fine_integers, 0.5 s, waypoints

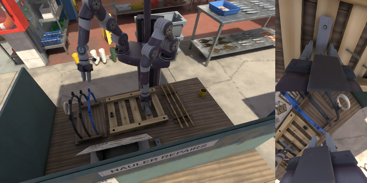R 404 -339 334, 33 -2 -94, -8 -100 -1, 32. L 317 84 31, 23 13 -97, 50 -87 0, 54. Base. Camera 1007 260 1033, -62 -22 -75, -28 96 -5
40396,-33877,33430,30881,-1254,5322,3197,31672,8371,3071,-29480,-7841,-3893,5391,0,0,0

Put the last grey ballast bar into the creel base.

40390,-33905,33432,30881,-1250,5320,3197,32674,10403,6996,-29449,-7829,-3977,5391,1,-1,-1
